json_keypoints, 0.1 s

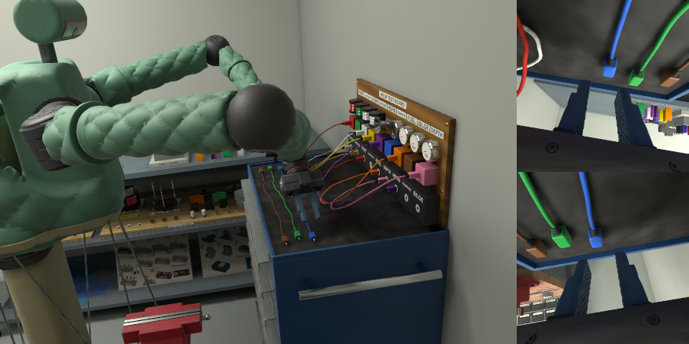R 654 -348 55, -5 -69 -72, 100 -7 0, 28. L 730 115 53, 19 67 -72, -96 27 0, 28. Camera 293 -1282 587, 22 90 -37, 96 -28 -10
{"right": {"points": [660.3, -265.4, 141.8, 630.5, -346.6, 55.3, 678.3, -350.1, 55.3]}, "left": {"points": [707.7, 34.7, 139.6, 707.4, 121.5, 53.3, 753.4, 108.5, 53.3]}}

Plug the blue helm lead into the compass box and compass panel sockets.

{"right": {"points": [665.1, -266.1, 127.5, 628.2, -344.4, 41.0, 675.4, -352.1, 41.0]}, "left": {"points": [713.6, 33.6, 128.2, 705.3, 120.0, 42.0, 752.4, 111.3, 42.0]}}
